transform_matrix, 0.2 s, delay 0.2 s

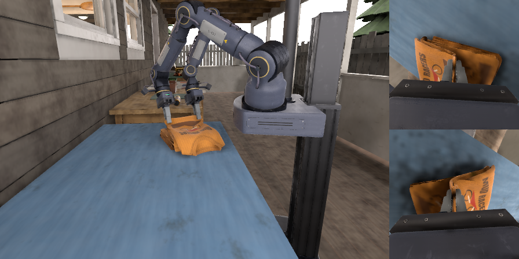R 350 -41 97, -25 32 -92, -57 72 40, 7. L 468 52 97, -25 31 -92, 57 -72 -40, 6. Base. Camera 115 1050 363, 22 -93 -28, -98 -22 -2
right matrix: -0.785 -0.569 -0.247 0.350 -0.620 0.717 0.318 -0.041 -0.004 0.403 -0.915 0.097; gripper: 0.007
left matrix: 0.783 0.570 -0.251 0.468 0.623 -0.718 0.311 0.052 -0.003 -0.400 -0.917 0.097; gripper: 0.006
base: 0.000 0.000 0.000

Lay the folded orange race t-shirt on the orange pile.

right matrix: -0.785 -0.554 -0.279 0.362 -0.620 0.699 0.357 -0.056 -0.003 0.453 -0.892 0.080; gripper: 0.006
left matrix: 0.787 0.550 -0.278 0.480 0.616 -0.702 0.358 0.036 0.002 -0.453 -0.891 0.080
